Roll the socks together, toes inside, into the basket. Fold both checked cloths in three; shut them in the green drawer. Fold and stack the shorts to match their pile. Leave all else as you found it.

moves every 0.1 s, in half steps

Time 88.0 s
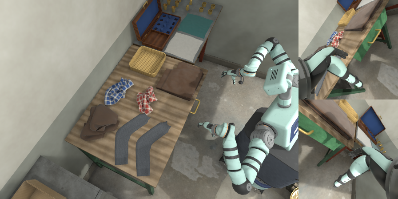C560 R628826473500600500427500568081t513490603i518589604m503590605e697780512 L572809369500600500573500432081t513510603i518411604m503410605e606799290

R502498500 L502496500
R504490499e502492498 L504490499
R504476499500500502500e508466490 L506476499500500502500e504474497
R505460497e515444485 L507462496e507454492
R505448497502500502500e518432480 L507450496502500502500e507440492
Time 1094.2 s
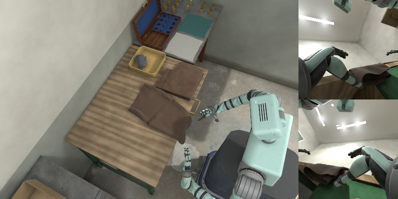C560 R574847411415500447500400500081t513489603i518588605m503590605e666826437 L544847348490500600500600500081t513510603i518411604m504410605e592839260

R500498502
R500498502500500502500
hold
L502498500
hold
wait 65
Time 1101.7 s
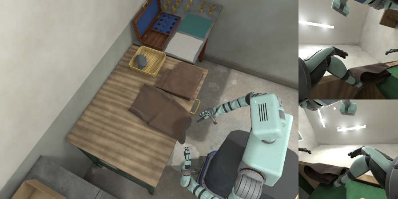C560 R572849407413494451508400498081t513489603i518588605m503590605e663830432 L544849351488495599493600504081t513510603i518411604m504410605e590840264

R484510475508508517500 L502510520508496517500
R482508473508508517500 L502510520508496517500
R482508475507508515500 L501508522509496514500
R483506477507510515500 L501506522509496514500
R481506477508510517500 L501506522508496517500
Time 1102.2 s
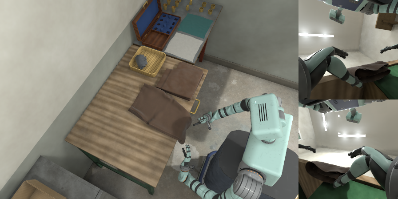C560 R567852401411483458523403490081t513489603i518588605m503590605e654835424 L544852357486485598478597512081t513510603i518411604m504410605e585841274

R479504480508508517500 L499504525508496517500
R478502482505508515500 L497502525509496514500
R474504485503510516500 L498502527509496514500
R471504488504510518500 L496504528509494514500
R471500490505508515500 L496502528509494512500
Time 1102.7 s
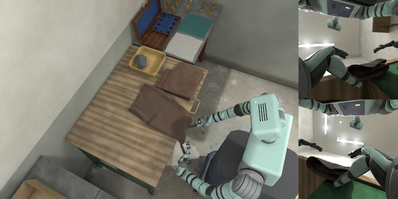C560 R560853397411470465538409483081t513489603i518588605m503590605e641837417 L543853364484474595463591519081t513510603i518411604m504410605e577840286

R472500492505508513500 L495500526507496513500
R476500495502506512500 L496498521504498511500
R483498497502504508500 L497498515504498507500
R491496498501504504500
R500496498500502502500
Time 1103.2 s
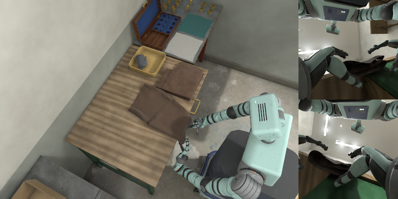C560 R554854396413463469545413478081t513489603i518588605m503590605e629836412 L541854369484468593455587522081t513510603i518411604m504410605e571837296

hold
hold
hold
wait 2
L502494500
hold
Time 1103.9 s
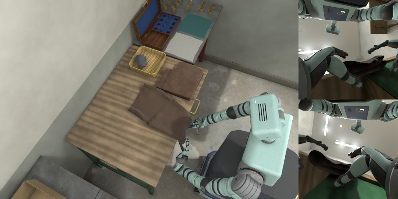C560 R554854396413462469545413478081t513489603i518588605m503590605e629836412 L541853369484468593455587522081t513510603i518411604m504410605e571837296

hold
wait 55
R498494500 L498494500
R496492503 L495494503
R495490503 L491492506
R493488504 L489488506
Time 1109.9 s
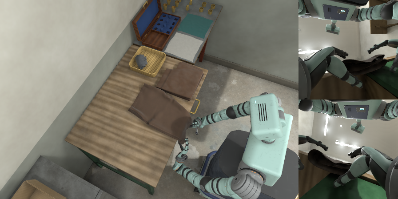C560 R553853396413462469545414478081t513489603i518588605m503590605e628836412 L540853370484468593455587522081t513510603i518411604m504410605e570836297

R495486503 L493486504
R498484502 L496482501
R500482502 L500480500
R502478500 L502480500
R502476500 L502478498
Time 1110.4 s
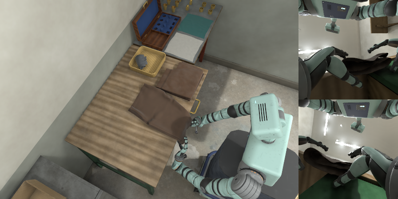C560 R552849397413463469545413478081t514489603i518588605m503590605e632836414 L538849371484468594455587522081t513510603i518411604m504410605e571837294

R502476500t498500500 L502476498
R502476498 L502476498
R502478500500500500500 L502478498
R504478499500500498500 L504478497500500498500
R504476497497500496500t499501500 L507478496499500496500
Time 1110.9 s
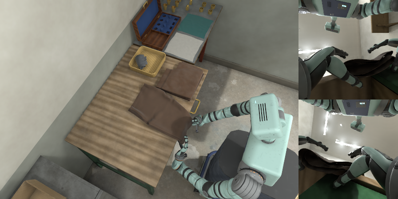C560 R552844397412463469544413478081t513489603i518588605m503590605e638836417 L539844371484469594456587521081t513510603i518411604m504410605e574839290

R505480497497500495500 L509480494499498494500
R509484496497500495500 L513484493497498495500
R513486493496500493500t501500500 L515486493496500493500e517506476
R515488493496498491500 L515488493496502489500e515506472
R515488493494498489500 L514488491496500489500e517504472
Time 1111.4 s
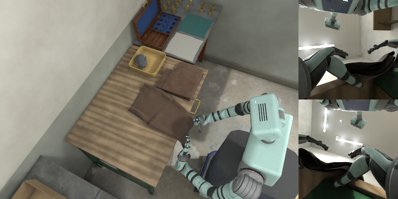C560 R555840396410469470538409482081t513490603i518588605m503590605e646837419 L542840370482473595462591518081t513510603i518411604m504410605e580841283

R515488493494500489500 L516488490496500489500e517504472
R515488493496500491500 L514488491496500491500e515502474
R513490493496500493500 L513488493496500491500e512502477
R511490494496500493500 L511490496496500493500
R509492496497500495500 L507492494497500496500
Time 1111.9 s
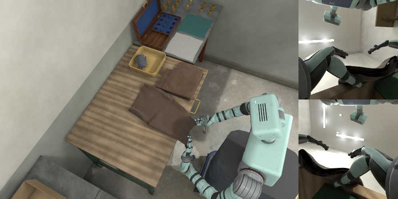C560 R558838394407476471529405486081t513490603i518588605m503590605e655837420 L545838368479480596471595514081t513510603i518411604m504410605e585842276

L505496497500500498500
R502496498 L502496498
hold
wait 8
L502498500
hold
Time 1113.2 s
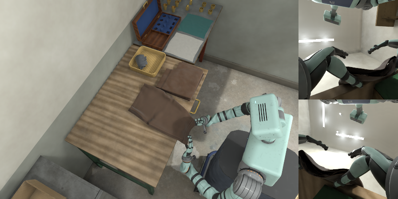C560 R558838394407477471528405487081t513490603i518588605m503590605e655837419 L545838368479480596472595514081t513510603i518411604m504410605e585842275

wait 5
Rt500509502i500496501m500496500 Lt500491501i500504501m500505500
R502498500500500498500t500510502i500495501m500495500e497496507 L502496500500500498500t500490501i500505501m500506500
R502496500i500496500 L502496500497500496500i500505501m500506501
R502496500500500498500t500505500i500500499m500496500 Lt500493500i500506500m500506500
R502496498497500496500i500502499m500496500 L502496498499500496500t500493500i500505500m500506500
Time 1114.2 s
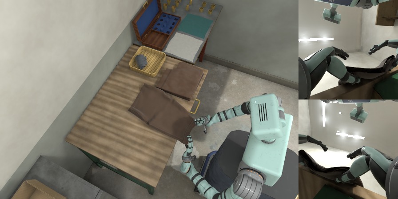C560 R558838394407478471526404487069t513500605i518579607m503584605e656837420 L545838368478482596474596512068t513499604i518419605m504418605e586841274

R502496498497500496500t499502500i500503499m500495500 L502496498499500496500t500493500i500504500m500505500
R502496500499500496500t499504500i500508498m500495500 L502496498497500496500t500493500i500505500m500506500
R502494500499500496500m500495500 L502496500497500496500t500493500i500505500m500505500
R502494500497500496500m500495500 L502496500499500496500t500494500i500504500m500505500
R502496498497500496500t500503500m500495500 L502496500499500496500t500495500i500505500m500505500
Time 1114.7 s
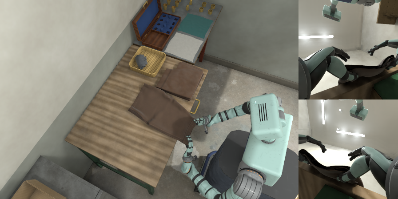C560 R558838394406481472522403489065t512503605i518586605m504576605e658837421 L545837368478484596478597511051t513490604i518426605m504426605e587842273

R502496498499500496500t500503500m500495500 L502496498497500496500t500496500i500505500m500505500
R502496500499500496500t500503500m500495500 L502496498t499496500i500505500m500505500
R502496500497500496500t500503500m500495500 L502496500499500496500i500505500m500505500
R502496498497500496500t500503500m500495500 L502496500499500496500t500497500i500505500m500505500
Rt500503500m500495500 L502496498497500496500t500497500i500505500m500505500
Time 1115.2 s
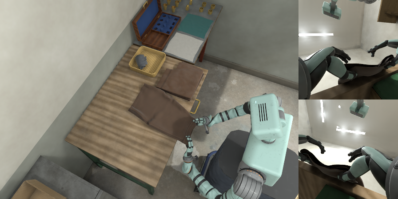C560 R558837394405484472519402491058t513507605i518587605m504568605e659837421 L546837368477487596481598509039t513485604i518434605m504434605e589842273

R502496500499500496500t500503500m500495500 L502496498497500496500t500497500i500505500m500505500
R502496500499500496500t500503500m500495500 L502496500499500496500t500497500i500505500m500505500
R502496500497500496500t500503500m500495500 L502496500499500496500t500497500i500505500m500505500
R502496500497500496500t500503500m500495500 L502494500499500496500t500497500i500505500m500505500
R502496498499500496500t500503500m500495500 L502494498499500496500t500496500i500505500m500505500
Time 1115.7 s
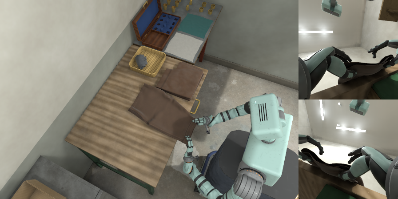C560 R558837394405487472515401493050t513511605i518587605m504561605e661836421 L546837368477489597485599507027t513482604i518441605m504442605e590842271

R502496498499500496500t500503500m500494500 L502496498497500496500t500496500i500506500m500505500
Rt500503500m500494500 Lt500496500i500506500m500505500
R502496500498500498500t500503500m500494500 L502498500500500498500t500496500i500506500m500505500
Rt500503500m500494500 L502496500500500498500t500496500i500506500m500505500
Rt500503500m500494500 Lt500496500i500506500m500505500
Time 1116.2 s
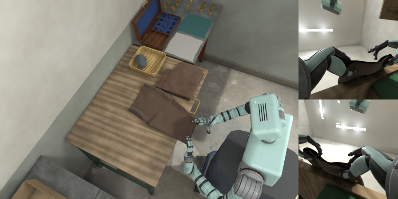C560 R559837394404489472513401494042t513515605i518587605m504552606e662836421 L546837368477491597487599506014t513477605i518450606m504449605e591842271

R502496498t500503500m500494500 Lt500495500i500506500m500505500
Rt500504500m500494500 Lt500495500i500506500m499505500
Rt500504500m500494500 Lt500495500i500506499m499505500
Rt500504500m500494500 Lt500494500i500507499m500505500
Rt500505500m500494500 Lt500493500i500506498m500506500
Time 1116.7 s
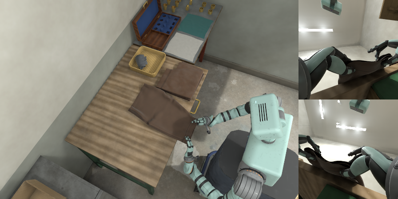C560 R559837394405489472513401494033t513519605i518587605m504543606e662836421 L546837368477491597487599506004t513473606i518456606m503456606e591842271

Rt500505500m500494500 Lt500495499m500506499
Rt500505500m500496499 Lt500490497m500503498
Rt499505500 Lt502476491i498514494m501507496
Rt499505499 Lt503465483i497521489m501511493
Rt499506499 Lt504462480i497524487m501513493
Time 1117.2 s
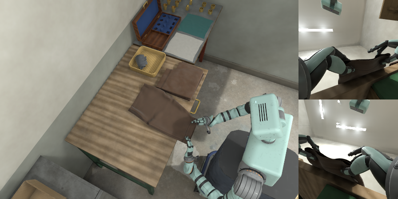C560 R559837394405489472513401494026t513524605i518587605m504540606e662836421 L546837368477491597487599506001t513471605i517457606m505458605e591842271

Rt500506499
hold
Rt500506500
hold
Rt499507499
Rt499508499
Rt500510496i500496501m500495497
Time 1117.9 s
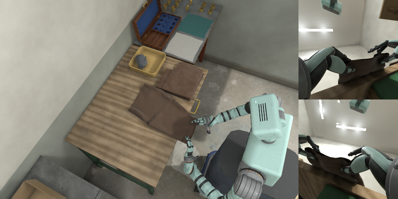C560 R559837394405489472513401494024t513528606i518587605m503541607e662836421 L546837368477491597487599506001t513471605i518457606m505458606e591842271

Rt502522491i500487503m501490495
Rt503532483i499478503m502486492
Rt503532483i499479502m503485492
Rt501524486m503485491
Rt499514491
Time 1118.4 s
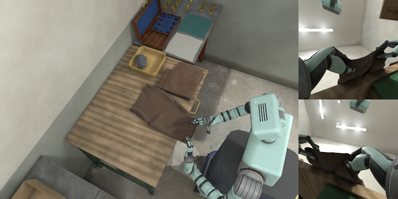C560 R558837393405489472513401494000t519550597i517565608m503539606e662836421 L546837368477491597487599506001t514471605i518457606m505459606e591842271

Rt498510493
hold
Ri500495499 L502498498
hold
Rt497513493i500491497
Rt498520492i500487495
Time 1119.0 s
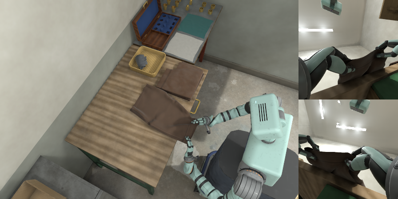C560 R558837393405489472513401494000t520551597i517563607m503539606e662836421 L546837368477491597487599506001t514471605i518457606m505459606e591842271

Rt498518493i501489496
Rt496506498i501490497m501495496
Rt493481505i501492498m500512500
Rt492467506i500494499m500518500
Rt491468506i500495499
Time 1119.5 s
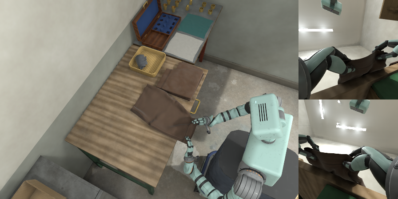C560 R559837394405489472513401494008t517536603i517560605m504552606e662836421 L546837368477491597487599506001t514471605i518457606m505459606e591842271

Rt491468502i500498500m500517499
Rt494477499m500508499
Rt496483498i500500501m500503500
Ri500501500
Rt499497500
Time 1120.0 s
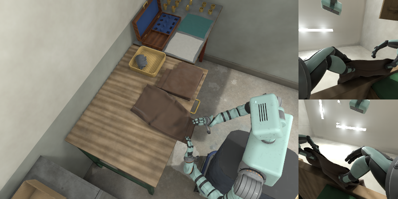C560 R559837394405489472513401494042t510507603i518560605m504561605e662836421 L546837368477491597487599506001t514471605i518457606m505459606e591842271

Rt500502501m500499500
Rt501505501
Rt501507501
Rt501508500
Rt501508500
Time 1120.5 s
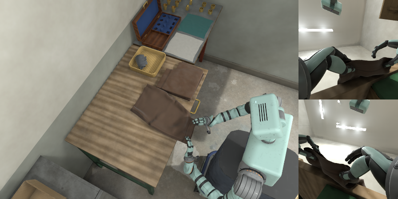C560 R559837394405489472513401494034t512514604i518560605m504561605e662836421 L546837368477491597487599506001t514471605i518457606m505459606e591842271

Rt501507500
Rt501506500
hold
hold
Ri500498500m500498500
Rt500503500i500495500m500495500
